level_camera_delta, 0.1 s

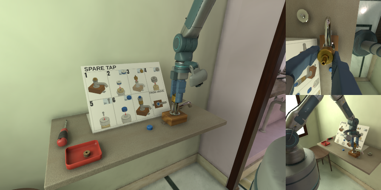R 171 257 625, 0 100 1, 22 0 -98, 41. Base. Camera 381, 1 36 93, 100 -2 0

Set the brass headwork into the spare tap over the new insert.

R491501500499553501490 B500500500
